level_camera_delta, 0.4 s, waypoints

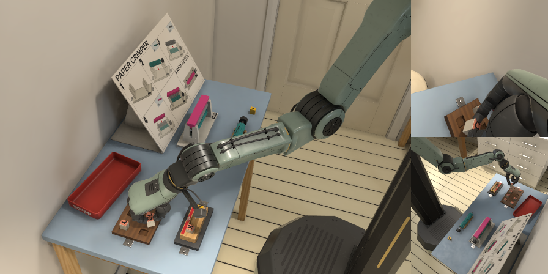R -120 917 643, -4 97 22, -98 0 -18, 3, tips 19 39 148, 22 69 150, 8 54 76, -13 50 68. Camera 992, 2 69 72, 100 -3 0

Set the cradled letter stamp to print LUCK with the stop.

R518501505500447500497t502514496i501487495m500499501r500502499
